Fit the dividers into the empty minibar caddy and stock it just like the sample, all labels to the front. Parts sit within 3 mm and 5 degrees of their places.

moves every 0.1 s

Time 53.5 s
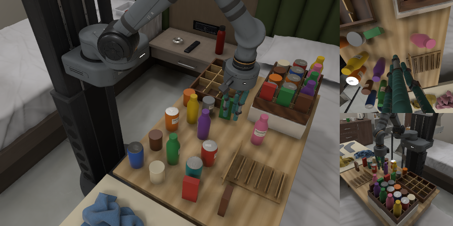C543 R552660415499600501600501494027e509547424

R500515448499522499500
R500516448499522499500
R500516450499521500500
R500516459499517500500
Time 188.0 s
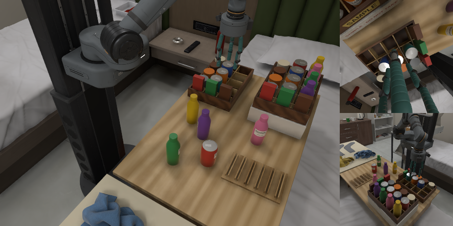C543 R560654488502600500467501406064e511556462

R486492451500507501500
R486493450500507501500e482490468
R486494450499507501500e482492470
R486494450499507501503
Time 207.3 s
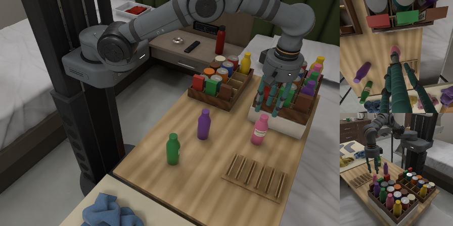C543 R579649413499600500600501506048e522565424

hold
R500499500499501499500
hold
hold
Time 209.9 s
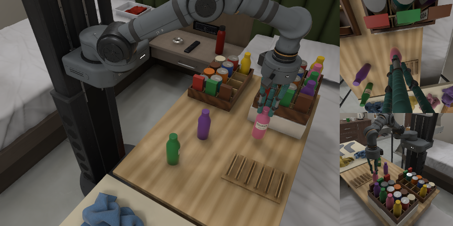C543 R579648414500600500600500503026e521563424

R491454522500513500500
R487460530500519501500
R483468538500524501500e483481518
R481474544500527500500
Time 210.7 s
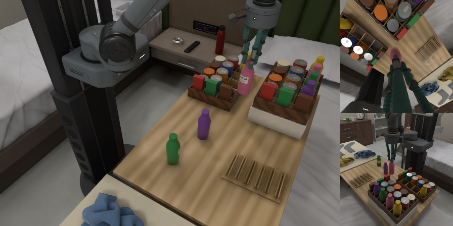C543 R567624448501600499576499435026e508547441

R497498553501533501500
R503502552500533500500
R509506552500532500500
R513509551501531500500e520518530
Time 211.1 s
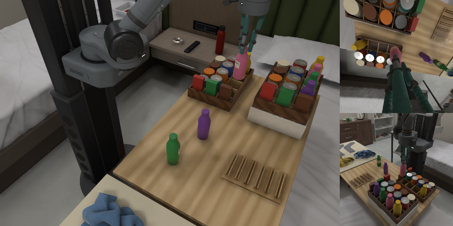C543 R568625471500600499537499407025e513549453

R516513549501530499500
R517517546500529499500
R517523544500528499500
R516529539501524499500
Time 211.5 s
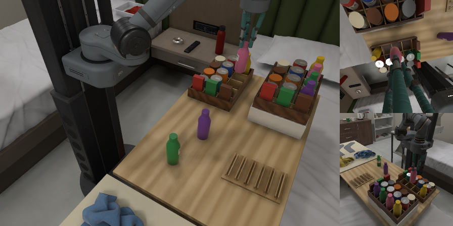C543 R575633491499600499493499400025e523559468

R511530526501516499500
R506526511501508499500
R502515503501503499500
hold
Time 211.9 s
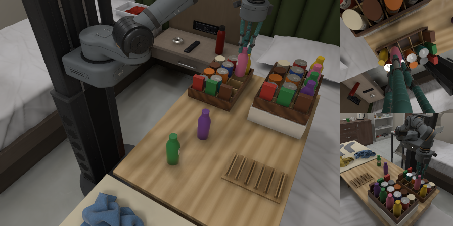C543 R579643499500600500477500403025e526566473

hold
hold
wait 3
R499499499
hold
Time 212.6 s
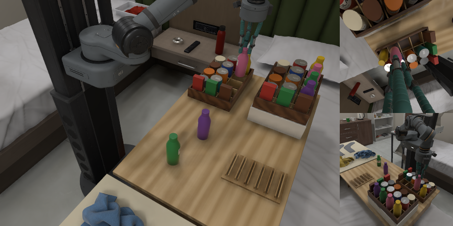C543 R579643499500600500477500403025e526566472

hold
hold
R501507501
R501514501500499500500
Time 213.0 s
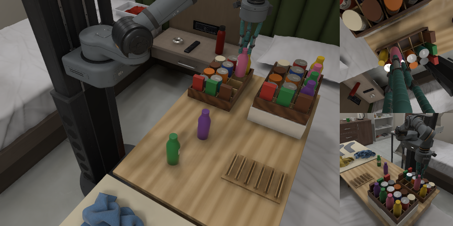C543 R579644499500600500477500403025e526566472

R501519500
R500520500
R500520499
R500519500
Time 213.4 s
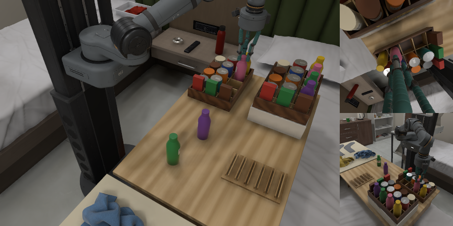C543 R579653499500600500478500402025e527570472

R499513500
R499505500
R500501499
R500501499500500500512
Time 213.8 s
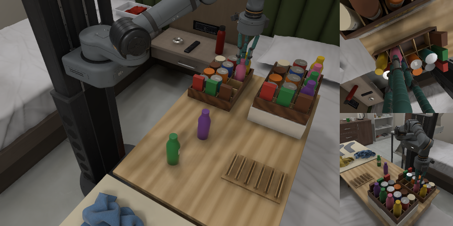C543 R579657499500600500478500402025e527572472

hold
R500501500
hold
hold
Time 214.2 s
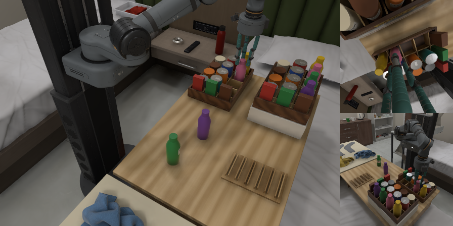C543 R579657499500600500478500402038e527572472

hold
R500488500
R498476497
R489473484500502500500e488483486
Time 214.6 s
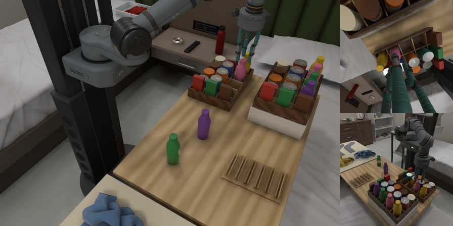C543 R578651498500600500478500403038e526569472

R479479470500504500503e478483474
R472487460500505500500e471479468
R470493457500505501500e470480467
R469498457500505501500
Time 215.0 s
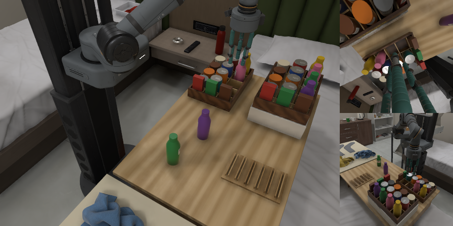C543 R566646481501600500471500404041e514561459

R470500457500505501500
R469501457500505501500
R469501456500506501500
R469501457500506501500
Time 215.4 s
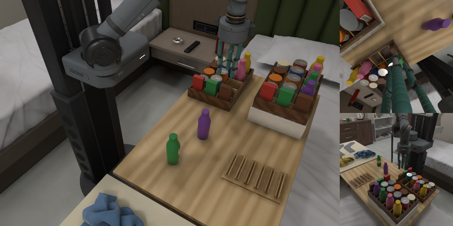C543 R554646464501600500464501407041e500554446

R470500457499505501503
R470500457499505501500
R469501457500505501500e471492478
R469501456500505501500
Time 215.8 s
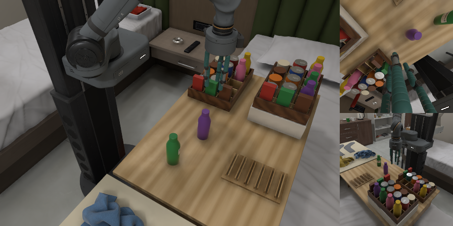C543 R538646443501600500456500410044e486548436

R469501456500505501500
R470501457500505501500
R470501457500506501500
R469501457499506501503
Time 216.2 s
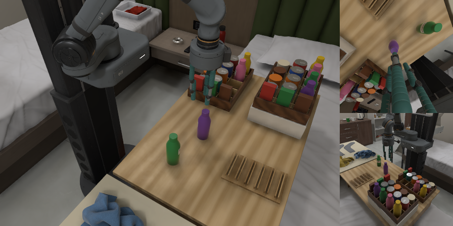C543 R525647424501600500449501414044e474544427

R469501457499505500500
R470501456500505500500
R470501456500505501500
R470502457500505501500e479500484
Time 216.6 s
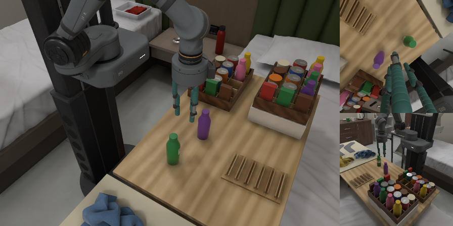C543 R511647405501600500442501418047e464542420

R471503459499505501500
R475504466499505501500
R483506475
R492504487499502500500
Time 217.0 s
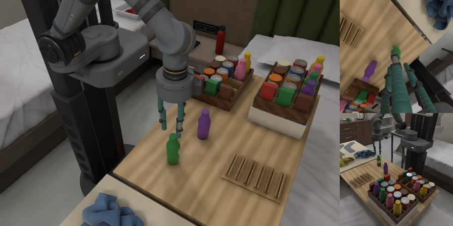C543 R502649393500600500438500421047e458542414

R497501496
hold
hold
hold
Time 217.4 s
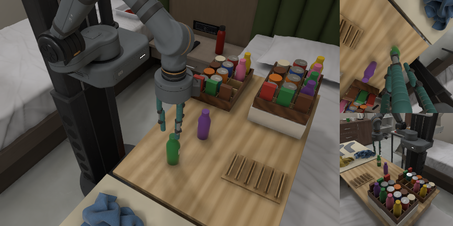C543 R501649392500600499437500422047e457542414

hold
R500509501
R501518501
R501522500
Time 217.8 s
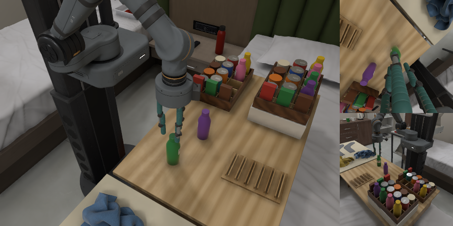C543 R501655392500600499437499422047e459544413

R500519500500500500460
R499512500500500500460
R500505500500500500460
R500501500500500500460
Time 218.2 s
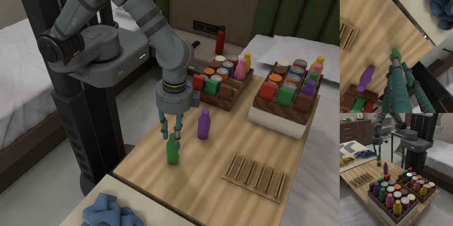C543 R501659392500600499437499422033e461547412

hold
hold
hold
hold
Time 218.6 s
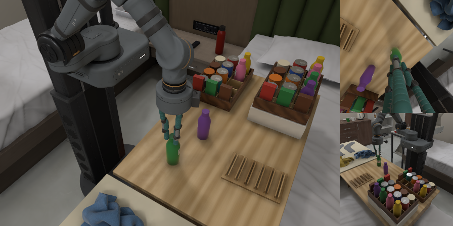C543 R501659392500600499437499422026e461547412

R501486502500499500500
R502473506500496500500
R507468520500487500500
R512470535500479500500
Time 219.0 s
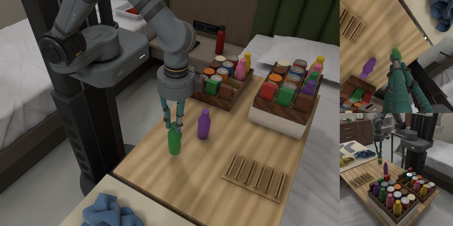C543 R503648398500600499448500414026e458542415

R515474544500474501500
R516478547500471501500
R516481548501470500500e503495519
R516481547501471500500e503498518
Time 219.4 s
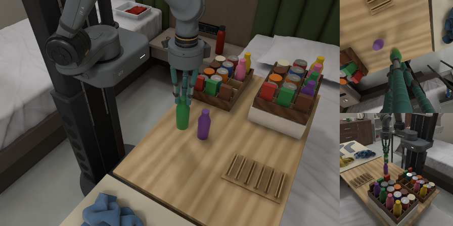C543 R510639418500600499489499401026e459537424

R517481547501471500500e509497515
R520482547501470500500e513497514
R523484546501470500500
R525486545501470500500
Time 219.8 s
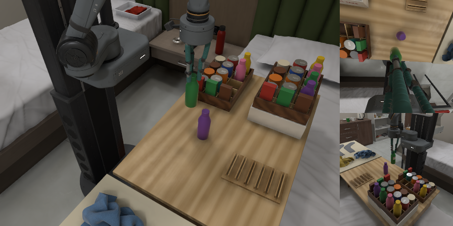C543 R520631438500600499534499406026e464536431

R527488544500470500500
R531490542500469500500
R534492541501469500500
R536494540501470500500
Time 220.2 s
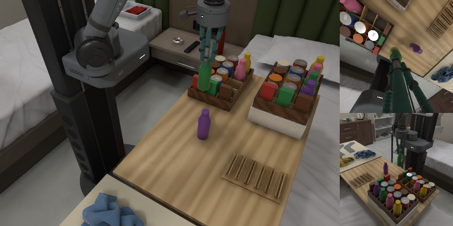C543 R534627457499600500573501432026e478538438

R538497537500470499500
R540499535500470499500
R541500534501470499500
R542500533501471498500
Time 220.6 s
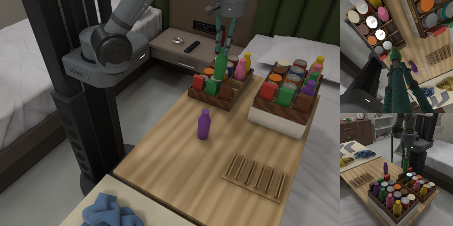C543 R552627472499600500596501471026e497544448

R542502533500471498500
R541507531500472499500e539521527
R535520526500477499500e532526522
R526533519500483498500
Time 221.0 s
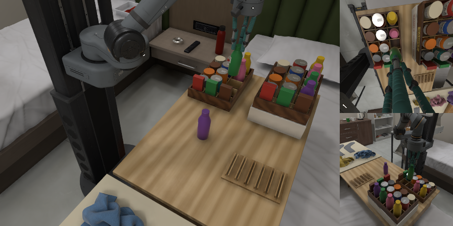C543 R567631483499600499600502505026e514553460

R514535510501490498500
R504529502
R500516499
R499505498
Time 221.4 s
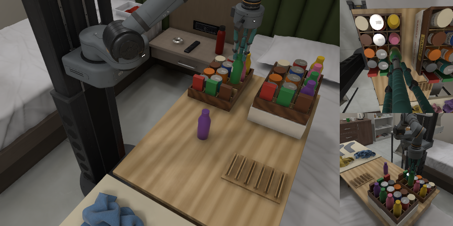C543 R571643486500600500599500515026e518560462

hold
hold
R500507500499500500500
R501514500
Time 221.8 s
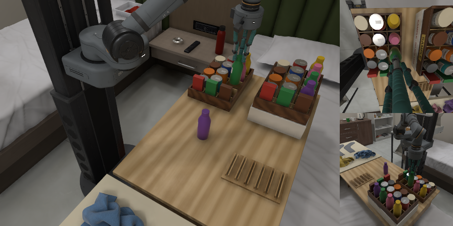C543 R570644486500600500599500514026e518560462

R500519500
R500520499
R499521500
R500520500
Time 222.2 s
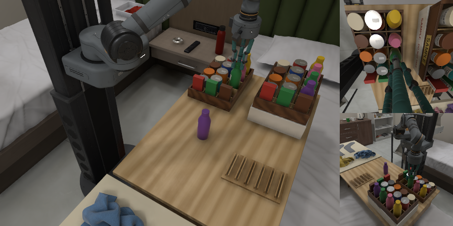C543 R570655486500600499599500514026e519564462

R500513500
R500505500
hold
R500501500500500500512
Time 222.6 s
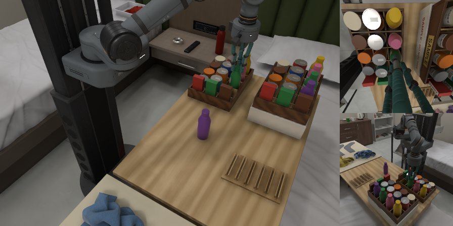C543 R571657486500600499599500514026e519566462

hold
R500501500500500500500
hold
hold
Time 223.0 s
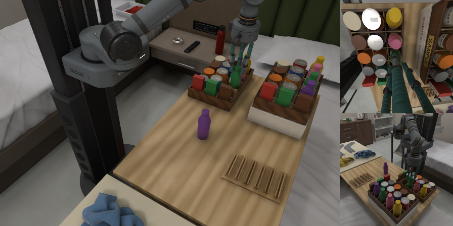C543 R571657486501600499599500514038e519566462

hold
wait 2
R500487500
R498475497
R489473483500501500500
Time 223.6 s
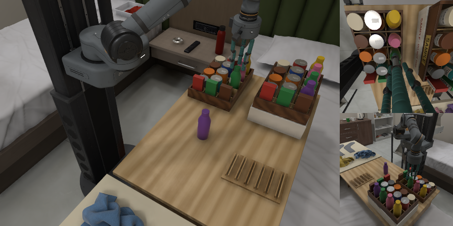C543 R571654486501600500599499514038e518563462

R479480466500503500503
R474488456500504500500
R472495453500505501504
R472499454500505501500
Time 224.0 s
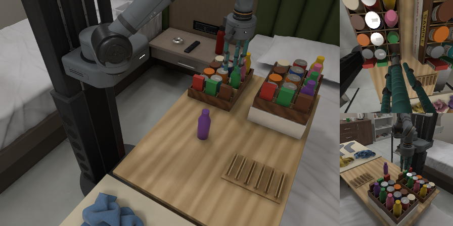C543 R560646468501600500600499509042e506554450

R472501454500504501500
R471501453500504501500
R471501452500505501504
R472501452500505501500e472495475
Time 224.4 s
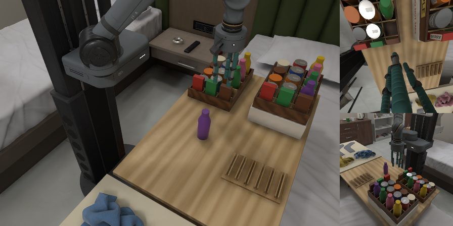C543 R547647448501600500600499502045e494548438

R472502453500505501500e474498476
R472502454499504501500
R473503455499504501500
R478506463500504501500
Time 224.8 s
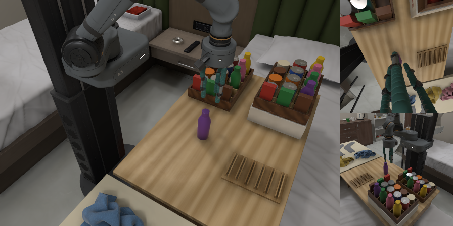C543 R534648428501600500600499495046e482546428

R484507472500503500503
R491504485500501500503
R497501496499500501503
R500500500499500501500
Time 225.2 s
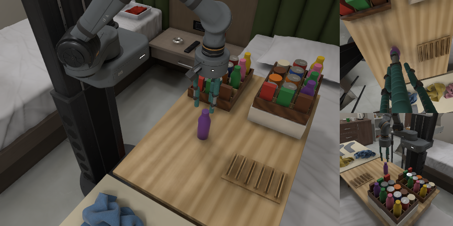C543 R530649420500600500600500493049e479545424

hold
hold
hold
hold
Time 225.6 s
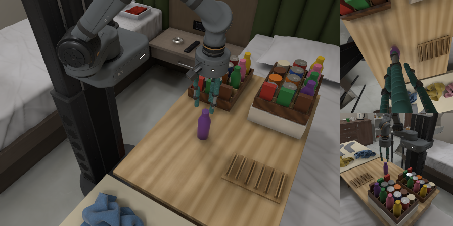C543 R530649420500600499600500493049e479545424

hold
hold
R500509501
R500518501
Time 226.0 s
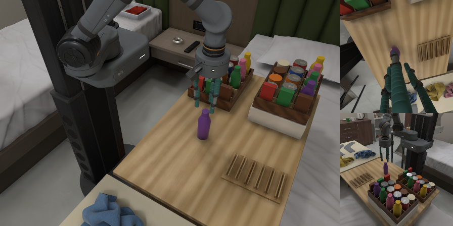C543 R530651420500600499600500493049e480546424

R500522500500500499500
R500519499500499499460
R499512499500500499460
R500505500500500500460
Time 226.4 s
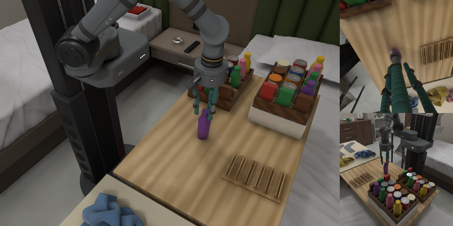C543 R530659420501600499600499493042e483549424

R500501500500500500460
R501500500500500500466
hold
hold
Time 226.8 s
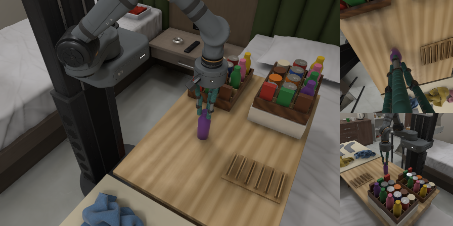C543 R530659420500600499600499493026e483549424

hold
hold
R501486502
R503471506500499500500
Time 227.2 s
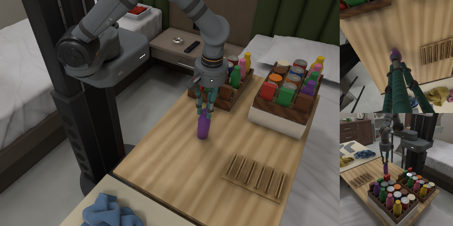C543 R530657421500600500600500493026e482548424

R511464518500497500500
R518465530500496500500
R524467538499495500500e510496518
R525471541500494500500e514499518
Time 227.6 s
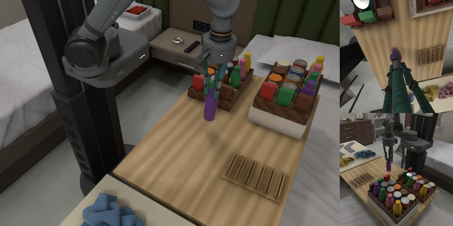C543 R537642432500600499600500499026e483544430

R525473542500493500500e517500519
R525472542500493500500
R525473542501494500500
R525473542501494500500
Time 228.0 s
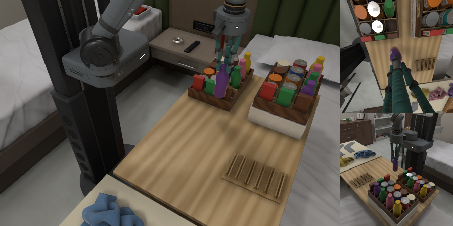C543 R548630450500600500600500509026e492544438

R525473541500494499500
R525477541500494499500
R523494539500494500500
R520514533500495500500
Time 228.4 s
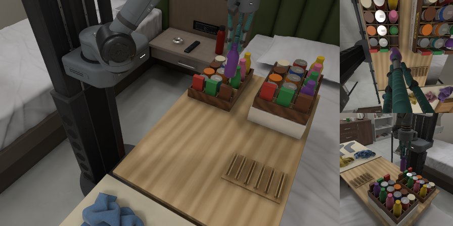C543 R559621468499600500598501518026e504546449

R512535519
R504547506e505522502
R499544499
R499533498501500499500
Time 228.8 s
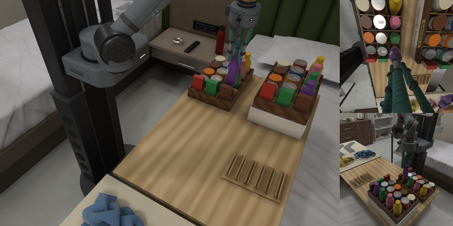C543 R562638473500600499598501520025e509554452

R500519499
hold
hold
hold
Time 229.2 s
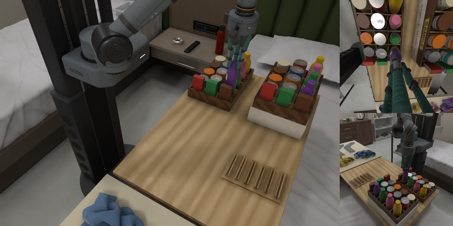C543 R562643472500600500598500520026e509556452

R499507500500502499500
R499514501499503499500
R499518500
R500520500
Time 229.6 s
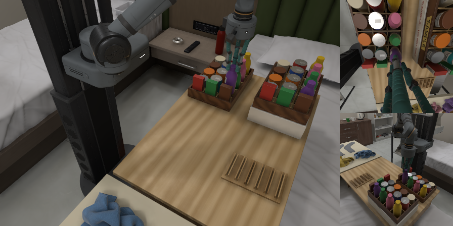C543 R562649473501600499598499517026e509558453

R500521500
R500519500
R500513500
R500505500
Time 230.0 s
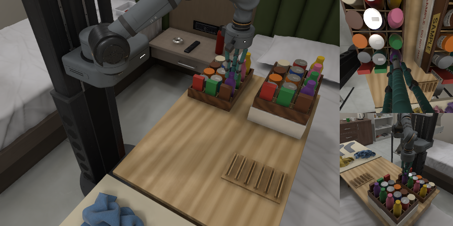C543 R562657473501600499598499517026e510562453

R500501500
R500501500500500500512
hold
hold
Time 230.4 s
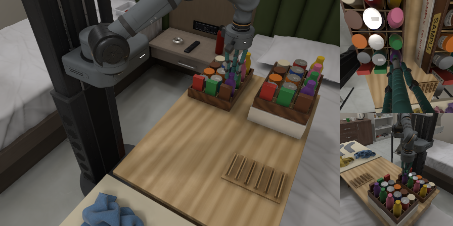C543 R562657473501600499598499517029e511562453

R500500500
hold
hold
hold
hold
